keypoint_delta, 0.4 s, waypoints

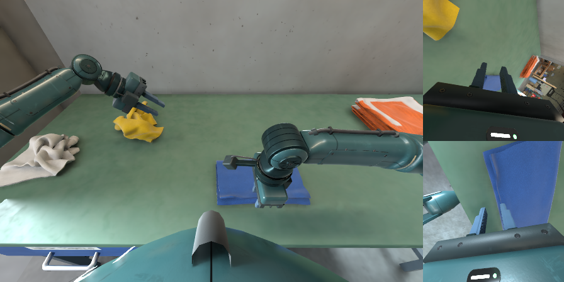R 123 409 203, 1 100 7, 1 -7 100, 30. L -183 319 476, 66 71 25, 67 -70 24, 30. Base. Head 0 45. Camera 1285, 0 71 71, 100 0 0

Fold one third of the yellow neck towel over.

L500500500 B505569500 E500500
